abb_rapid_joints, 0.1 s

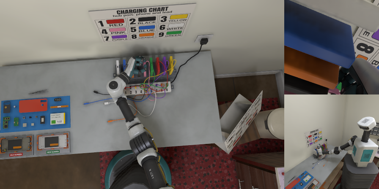R joints 40 12 36 -77 -68 27, 547 -530 1001, -43 -86 -27, 87 -47 13, 0, tips 13 36 105, 18 56 108, 7 45 63, -10 43 56, -22 42 51. Torso joints 430. Base. Camera 283 -296 2091, 14 -10 -99, -63 -78 -1
MoveAbsJ [39.8,12.3,35.9,-77.1,-68.0,27.2], vmax, fine, tool0;
g_MoveTo 0.0;
Set_thumb [13.5,36.4,104.7];
Set_index [18.5,56.1,108.3];
Set_middle [6.7,44.7,63.2];
Set_ring [-10.1,42.6,55.8];
Set_little [-22.0,42.2,50.8];
Set_torso [430.3];
Set_base [0.0,0.0,0.0];

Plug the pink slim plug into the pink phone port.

MoveAbsJ [39.5,12.1,35.4,-77.1,-67.8,27.3], vmax, fine, tool0;
Set_thumb [19.7,55.7,94.0];
Set_index [23.5,36.3,93.8];
Set_middle [6.7,44.7,63.3];
Set_ring [-10.5,42.1,56.4];
Set_little [-21.6,42.2,50.7];
Set_base [0.1,0.2,0.0];
